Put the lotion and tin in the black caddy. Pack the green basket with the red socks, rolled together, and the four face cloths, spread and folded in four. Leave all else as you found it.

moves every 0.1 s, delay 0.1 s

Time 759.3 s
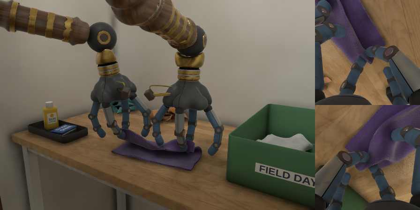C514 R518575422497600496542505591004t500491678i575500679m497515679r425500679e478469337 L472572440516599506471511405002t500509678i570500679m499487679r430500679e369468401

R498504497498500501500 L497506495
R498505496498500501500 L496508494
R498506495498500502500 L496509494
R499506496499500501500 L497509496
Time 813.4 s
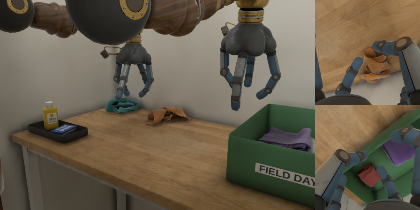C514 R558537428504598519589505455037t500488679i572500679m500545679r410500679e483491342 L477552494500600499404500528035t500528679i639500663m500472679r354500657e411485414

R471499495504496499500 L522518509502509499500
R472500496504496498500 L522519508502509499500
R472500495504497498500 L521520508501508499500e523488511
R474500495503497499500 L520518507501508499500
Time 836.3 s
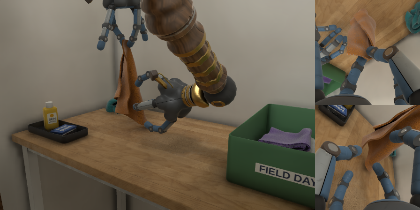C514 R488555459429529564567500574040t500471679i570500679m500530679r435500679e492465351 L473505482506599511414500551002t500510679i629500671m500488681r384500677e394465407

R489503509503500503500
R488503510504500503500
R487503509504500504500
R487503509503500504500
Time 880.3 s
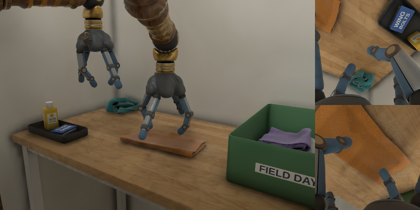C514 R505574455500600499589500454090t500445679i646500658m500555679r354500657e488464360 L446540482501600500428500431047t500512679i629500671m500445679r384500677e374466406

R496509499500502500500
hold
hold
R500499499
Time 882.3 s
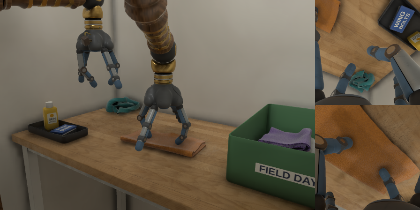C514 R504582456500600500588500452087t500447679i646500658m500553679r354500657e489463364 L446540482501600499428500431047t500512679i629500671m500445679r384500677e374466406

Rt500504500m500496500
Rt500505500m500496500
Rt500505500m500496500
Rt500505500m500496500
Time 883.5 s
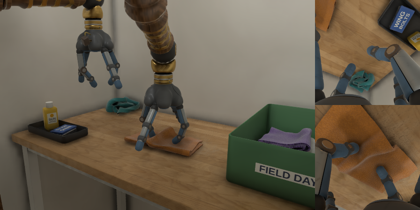C514 R504582456500600500588500452060t500463679i646500658m500543679r354500657e489463364 L446540482501600499428500431047t500512679i629500671m500445679r384500677e374466406

Rt500505500m500496500
Rt500505500m500496500
Rt500505500m500496500
Rt500506500m500495500
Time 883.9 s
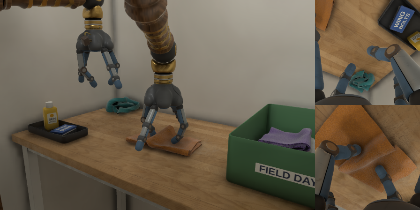C514 R504582456500600500588500452051t500469679i646500658m500540679r354500657e489463364 L446540482501600499428500431047t500512679i629500671m500445679r384500677e374466406

Rt500506500
Rt500506499m500495500
Rt500506499m500495500
Rt500505500m500495500
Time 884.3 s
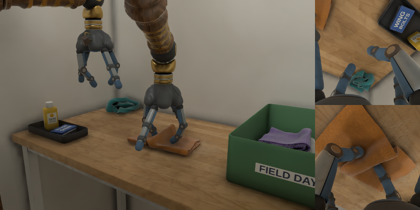C514 R504581456500600500588500452040t500476679i646500658m500535679r354500657e489463364 L446540482501600499428500431047t500512679i629500671m500445679r384500677e374466406

Rt500504500m500495500
Rt500505500m500495500
Rt500505500m500495500
Rt500505500m500495500
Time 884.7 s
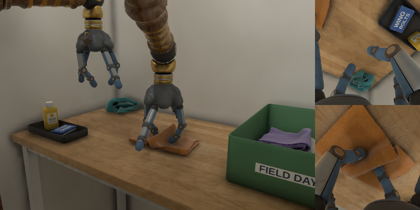C514 R504581456500600500588500452030t500481679i646500658m500530679r354500657e489463364 L446540482501600500428500431047t500512679i629500671m500445679r384500677e374466406

Rt500506500m500494500
Rt500506499m500494499
Rt500507499m500493499
Rt500507499m501493499
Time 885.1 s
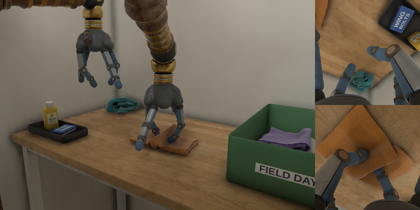C514 R504581456500600500588500452020t500487680i646500658m499526680r354500657e489463364 L446540482501600500428500431047t500512679i629500671m500445679r384500677e374466406

Rt500506499
Rt500504499m501498499
Rt500507496i498500502m501489495r502500502
Rt500512492i494500505m501481490r507500506
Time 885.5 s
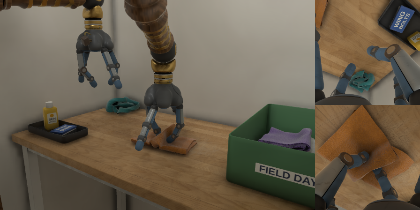C514 R504581456500600500588500452012t500492680i646500658m499523680r354500657e489463364 L446540482501600500428500431047t500512679i629500671m500445679r384500677e374466406

Rt500515490i492500506m501477487r507500506
Ri492500506r508500506
Ri492500506m501479489r508500506
Ri492500505r508500506
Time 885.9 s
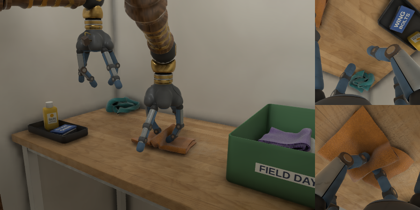C514 R504582456500600500588500452007t500494678i638500664m499520678r361500664e489463364 L446540482501600499428500431047t500512679i629500671m500445679r384500677e374466406

Ri492500505r508500505
Ri492500505r508500505
Ri492500505r508500505
Ri492500504r508500505
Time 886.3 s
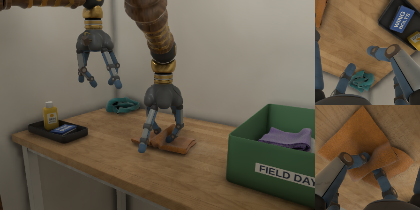C514 R504582456500600500588500452007t500494678i628500670m499520678r372500671e489463364 L446540482501600500428500431047t500512679i629500671m500445679r384500677e374466406

Ri492500504r507500504
Ri493500504r504500502
Rr502500501
Ri497500502r502500501
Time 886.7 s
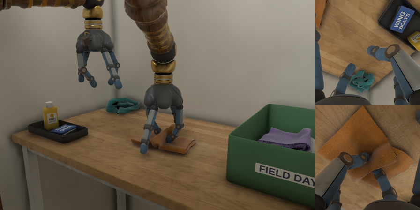C514 R504582456500600500588500452007t500494678i620500675m499520678r379500675e489463364 L446540482501600499428500431047t500512679i629500671m500445679r384500677e374466406

Ri498500501
hold
Rr501500500
hold
Rr501500500
Rr502500501
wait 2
Rr501500500
hold
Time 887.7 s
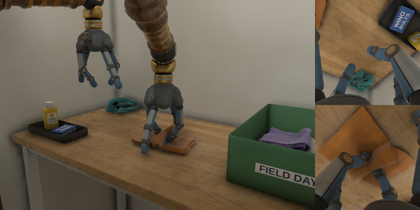C514 R504582456500600500588500452007t500493678i616500677m499520678r385500677e489463364 L446540482501600499428500431047t500512679i629500671m500445679r384500677e374466406

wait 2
R500498498
R500495498
R500492499
R500490499
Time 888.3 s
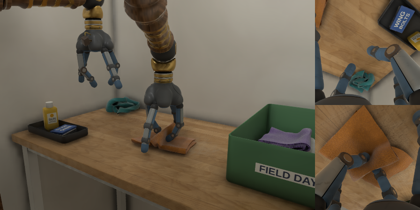C514 R504580456500600500588500452007t500493678i616500677m499520678r385500677e488463364 L446540482501600499428500431047t500512679i629500671m500445679r384500677e374466406

R500487499
R500486499
R499486499
R499486499
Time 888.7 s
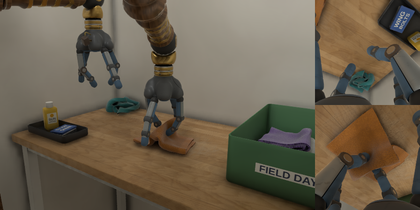C514 R504575456500600500588500452007t500493678i616500677m499520678r385500677e488464361 L446540482501600499428500431047t500512679i629500671m500445679r384500677e374466406

R500486499
R500486499
R500486499
R500487499
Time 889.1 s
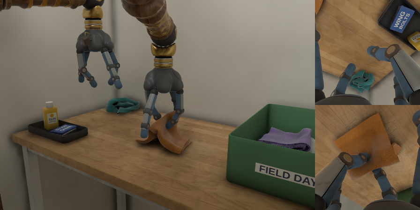C514 R504568455500600500588500452007t500493678i616500677m499520678r385500677e487464358 L446540482501600499428500431047t500512679i629500671m500445679r384500677e374466406

R501487499
R502486499500501500500
R502486499
R503487499
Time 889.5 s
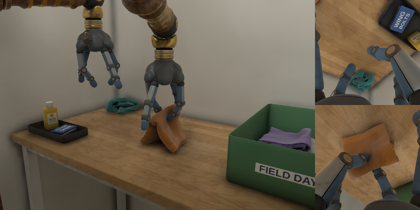C514 R504563455500600500587500451007t500493678i616500677m499520678r385500677e486465356 L446540482501600499428500431047t500512679i629500671m500445679r384500677e374466406

R504487499
R504487499
R504487499
R505487499500501500500
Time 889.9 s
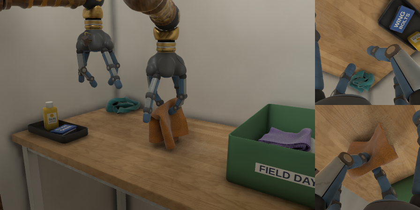C514 R506557455500600500587500451007t500493678i616500677m499520678r385500677e486465355 L446540482501600499428500431047t500512679i629500671m500445679r384500677e374466406

R504489498
R504490498
R503492498
R502494499
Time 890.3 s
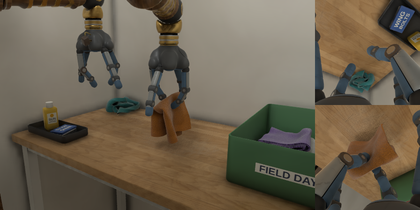C514 R508552455500600500587500450007t500493678i616500677m499520678r385500677e486465354 L446540482501600499428500431047t500512679i629500671m500445679r384500677e374466406

hold
hold
R499499499
hold
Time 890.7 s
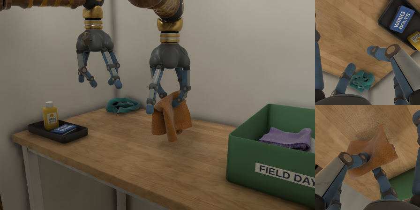C514 R508551455500600500587500450007t500493678i616500677m499520678r385500677e486465354 L446540482501600499428500431047t500512679i629500671m500445679r384500677e374466406

hold
hold
hold
Rt500504497i498500500m501496500r503500501
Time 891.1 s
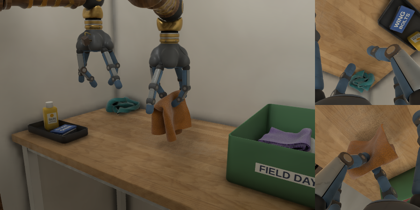C514 R508551455500600500587500450007t500493678i616500677m499520678r385500677e486465354 L446540482501600500428500431047t500512679i629500671m500445679r384500677e374466406

Rt500501498i496500501r501500500
Ri491500504m501496500r501500500
Ri491500503m501496500r501500500
Ri491500503r502500500
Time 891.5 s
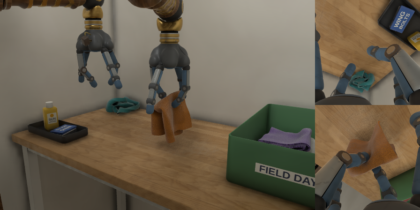C514 R508551455500600500587500450010t500491678i609500679m499521681r386500677e486465354 L446540482501600499428500431047t500512679i629500671m500445679r384500677e374466406

Rm501496499r502500500
Ri494500501m500494498r503500500
Rr503500501
Ri496500501m500494498r504500501
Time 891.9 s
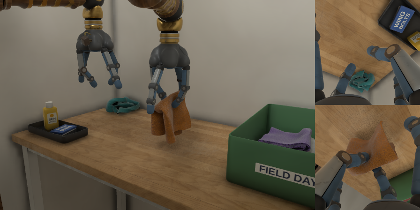C514 R508551455500600500587500450009t500492678i601500682m500520681r390500678e486465354 L446540482501600499428500431047t500512679i629500671m500445679r384500677e374466406

Ri496500501m500494498r504500501
Ri496500501m500493497
Ri497500500r503500500
Ri498500500m500493497r503500500
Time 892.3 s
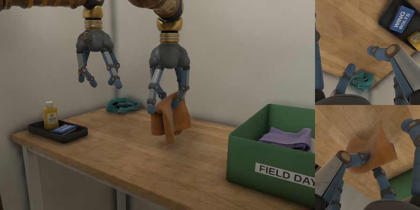C514 R508551455500600500587500450008t500491678i596500683m500519682r394500679e486465354 L446540482501600499428500431047t500512679i629500671m500445679r384500677e374466406

R500499499i498500500r503500500
Ri497500500r504500501 Le501503503
R500498499m500493497r504500501e501506501 L500499499e501506503
Ri497500500e501510501 L500498499e502510501
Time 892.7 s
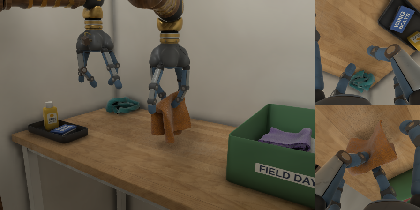C514 R508551455500600500587500450008t500491678i593500682m500519681r398500679e486466354 L446540481501600499428500431047t500512679i629500671m500445679r384500677e373467406

Ri497500500r503500500e500513501 Le503513500
Re500515501 Le503516500
Ri497500500r502500500e501517501 Le504518501
Rr502500500e501519502 Le505519501
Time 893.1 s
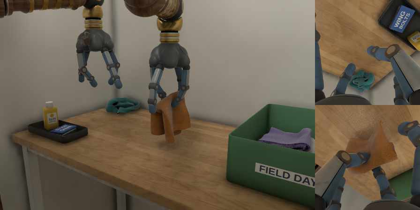C514 R508551455500600500587500450008t500491678i590500682m500519681r402500680e486471353 L446540482501600500428500431047t500512679i629500671m500445679r384500677e373472406

Ri497500500r502500500e501519502 Le506520501
Rr502500500e501519503 Le506520501
Ri498500500m500493497r502500500e501518503 Le507519501
Ri498500499r502500500e501516503 Le507517500
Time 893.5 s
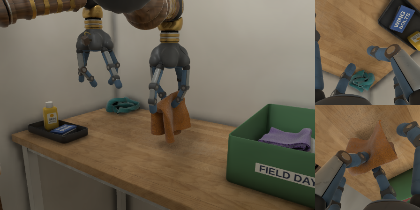C514 R508551455500600500587500450008t500491678i587500682m500519681r404500680e486480353 L446540482501600500428501431047t500512679i629500671m500445679r384500677e374481407

R500500499r502500500e501514504 L500500499e507515501
Ri498500499m500492497r502500500e502511504 Le506512501
Ri497500500r502500500e502508503 L499501499e506509500
R500500499i496500500r502500500 Le505505500
